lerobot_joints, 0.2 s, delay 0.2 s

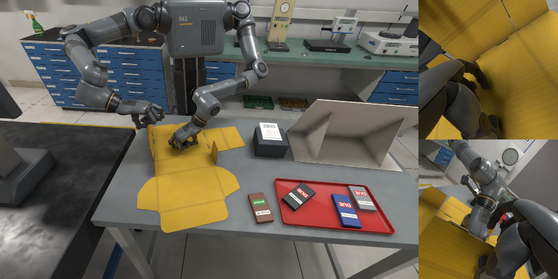R joints 8 79 -14 107 133 -59 -73, 480 -268 140, 10 37 -92, 21 90 38, 29, tips 17 15 109, 27 77 109, 6 44 75, -13 40 68. L joints 45 14 -63 85 56 -55 -17, 489 -160 2, 0 0 -100, -12 99 0, 28, tips 18 -16 108, 27 -77 108, 6 -44 75, -13 -41 67. Torso joints 716. Base. Camera 1089 -255 584, -71 24 -66, 30 95 3
{"right_j1.pos": 7.6, "right_j2.pos": 79.0, "right_j3.pos": -13.7, "right_j4.pos": 107.2, "right_j5.pos": 133.4, "right_j6.pos": -58.6, "right_j7.pos": -73.4, "right_grip.pos": 31, "right_thumb_x.pos": 17.3, "right_thumb_y.pos": 14.5, "right_thumb_z.pos": 108.5, "right_index_x.pos": 26.7, "right_index_y.pos": 76.8, "right_index_z.pos": 109.1, "right_middle_x.pos": 5.6, "right_middle_y.pos": 44.1, "right_middle_z.pos": 74.6, "right_ring_x.pos": -13.0, "right_ring_y.pos": 39.6, "right_ring_z.pos": 68.2, "left_j1.pos": 45.3, "left_j2.pos": 13.7, "left_j3.pos": -62.6, "left_j4.pos": 84.7, "left_j5.pos": 55.8, "left_j6.pos": -55.4, "left_j7.pos": -16.6, "left_grip.pos": 29, "left_thumb_x.pos": 17.7, "left_thumb_y.pos": -15.7, "left_thumb_z.pos": 107.5, "left_index_x.pos": 26.8, "left_index_y.pos": -77.3, "left_index_z.pos": 108.4, "left_middle_x.pos": 5.6, "left_middle_y.pos": -43.8, "left_middle_z.pos": 74.8, "left_ring_x.pos": -13.1, "left_ring_y.pos": -40.7, "left_ring_z.pos": 67.1, "t1.pos": 716.2, "forward.pos": 0.0, "left.pos": 0.0, "turn_left.pos": 0.0}

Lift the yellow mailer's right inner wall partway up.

{"right_j1.pos": 15.9, "right_j2.pos": 84.7, "right_j3.pos": -16.8, "right_j4.pos": 109.3, "right_j5.pos": 123.8, "right_j6.pos": -60.1, "right_j7.pos": -62.2, "right_grip.pos": 29, "right_thumb_x.pos": 17.9, "right_thumb_y.pos": 17.1, "right_thumb_z.pos": 107.2, "right_index_x.pos": 26.5, "right_index_y.pos": 76.9, "right_index_z.pos": 109.1, "right_middle_x.pos": 5.6, "right_middle_y.pos": 44.1, "right_middle_z.pos": 74.7, "right_ring_x.pos": -13.0, "right_ring_y.pos": 40.3, "right_ring_z.pos": 66.5, "left_j1.pos": 44.9, "left_j2.pos": 13.0, "left_j3.pos": -63.3, "left_j4.pos": 82.9, "left_j5.pos": 55.6, "left_j6.pos": -54.4, "left_j7.pos": -17.1, "left_grip.pos": 36, "left_thumb_x.pos": 18.4, "left_thumb_y.pos": -14.2, "left_thumb_z.pos": 109.3, "left_index_x.pos": 27.8, "left_index_y.pos": -85.2, "left_index_z.pos": 112.4, "left_middle_x.pos": 5.6, "left_middle_y.pos": -43.8, "left_middle_z.pos": 74.0, "left_ring_x.pos": -13.2, "left_ring_y.pos": -40.7, "left_ring_z.pos": 67.2, "t1.pos": 715.3, "forward.pos": 0.0, "left.pos": 0.0, "turn_left.pos": -0.1}
